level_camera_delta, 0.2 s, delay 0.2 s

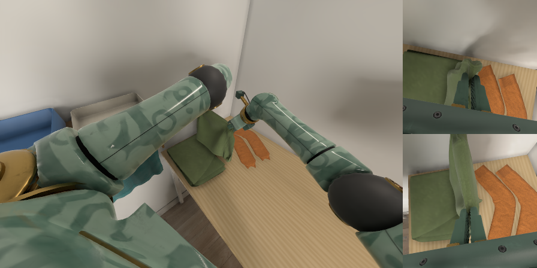R 134 387 469, -29 81 51, 78 -12 62, 5. L 18 389 629, -24 91 33, 80 0 60, 6. Base. Head 34 43. Camera 1439, 0 68 73, 100 0 0

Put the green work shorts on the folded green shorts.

R479523482500500500495 L478524483500500500498 B500500500 E500500
